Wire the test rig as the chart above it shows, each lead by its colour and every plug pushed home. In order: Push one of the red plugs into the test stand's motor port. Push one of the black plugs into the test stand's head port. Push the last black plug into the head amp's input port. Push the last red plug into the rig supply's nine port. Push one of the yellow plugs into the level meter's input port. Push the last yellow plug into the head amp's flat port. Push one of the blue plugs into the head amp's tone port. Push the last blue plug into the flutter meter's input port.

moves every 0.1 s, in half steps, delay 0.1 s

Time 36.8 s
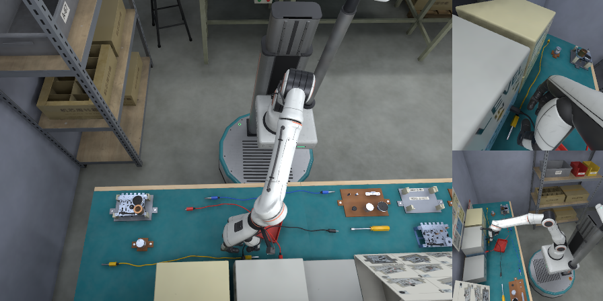C563 R524785287525593474403524496011t524543655i525591656m509561605r486558593l469557583e565689405

R498466559
R498468561
R498474546
R500484529
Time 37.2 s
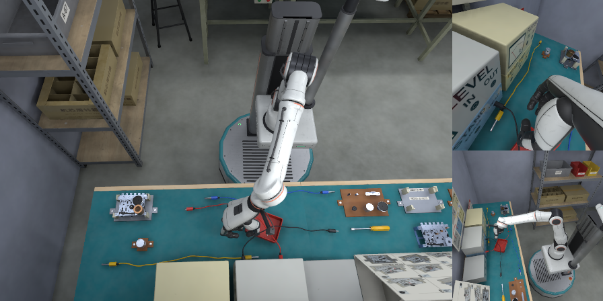C563 R524778299525593473403524496011t524543655i525590656m509561605r486557594l470556584e567683417

R499494513
R499498504
hold
hold
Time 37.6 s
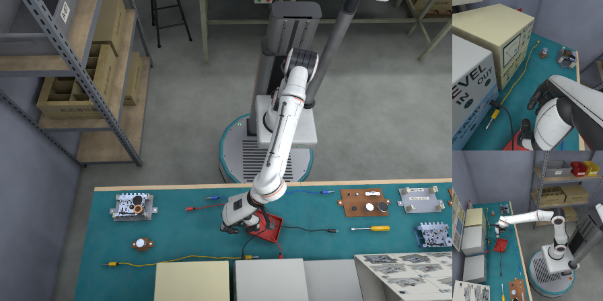C563 R524777301525593474403525496011t524544655i525590656m509561605r486557594l470556584e568682420

R513500503502492499500
R530500502501484498500
R545502504501474498500
R555502505501468498500
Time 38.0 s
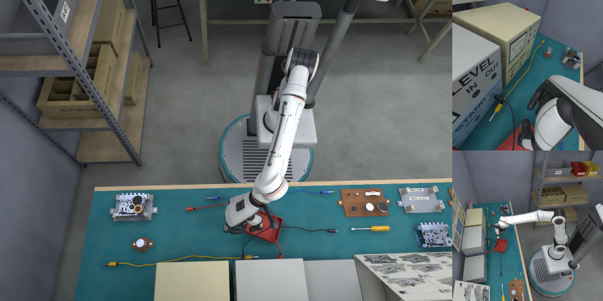C563 R528777302528593477404526488011t524544655i525590656m509561605r486557594l470556584e569682421

R562502505501464498500
R564504505501464496500
R563504503501464496500
R564502505499464498500
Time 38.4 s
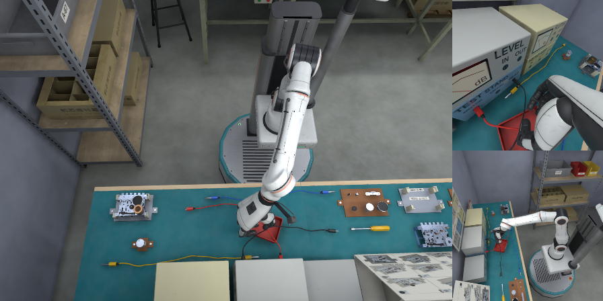C563 R542779303534593487411528463011t524544655i525590656m509561605r486557594l470556584e571681424

R566502504498464499500
R568504506498464499500
R568504504498462499500
R569504503496462499500
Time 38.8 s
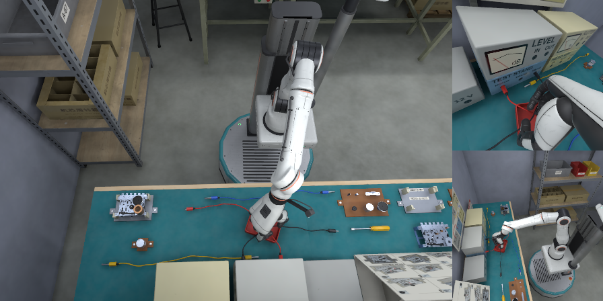C563 R557780304536593496425527440011t524544655i525590656m509561605r486557594l470556584e572680427

R569504503495464497500
R572504505494464500500
R570504505494466500500
R572502505494466500500
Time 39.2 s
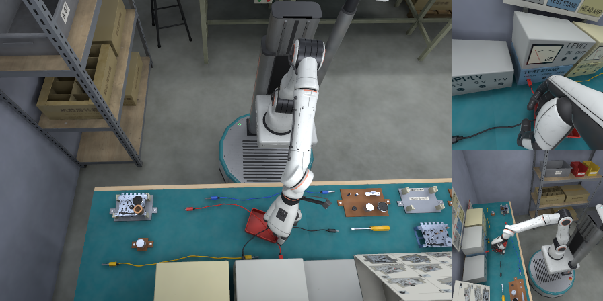C563 R573781305535593504445524420011t524544655i525590656m509561605r486557594l470556584e574680429

R572504505492466500500
R574504504490466503500
R576504505490466503500
R576506505490466503500
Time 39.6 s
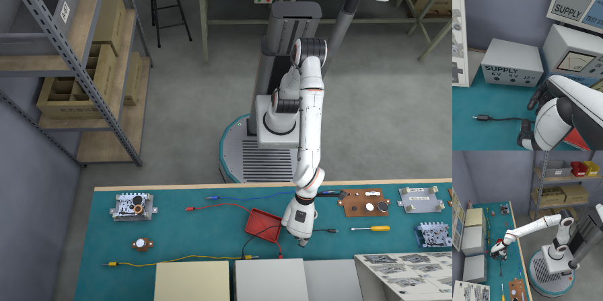C563 R587782306532594507464519409011t524544655i525590656m509561605r486557594l470556584e576679430

R572504505488468503500
R566504504490472503500
R547502505492480500500
R528500503496488499500
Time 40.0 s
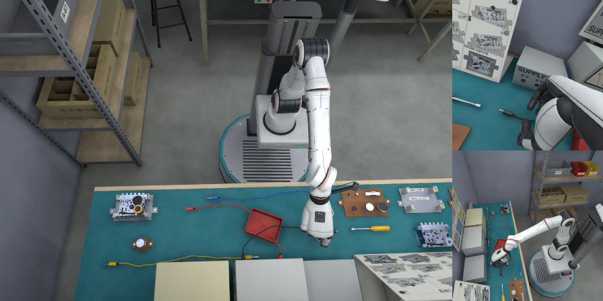C563 R604784307526596508489511401011t524544655i525590656m509561605r486557594l470556584e577679431

R513498501
hold
R501498502499500498500
R499498502
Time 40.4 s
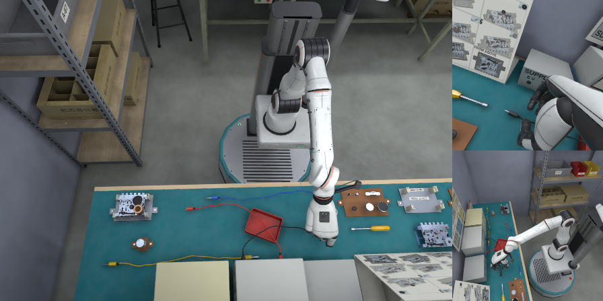C563 R606784307526596507493509401011t524544655i525590656m509561605r486557594l470556584e578679431

hold
R502502501
R516516498498500499500
R529532494498498499500
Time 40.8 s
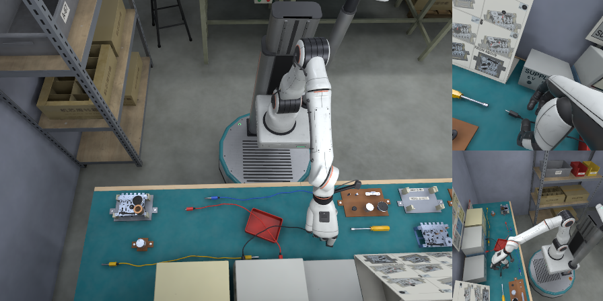C563 R607784307526596507493509401011t524544655i525590656m509561605r486557594l470556584e578679431

R529544494
R524544495499498498500
R513532501
R502518501t500503500i500497500
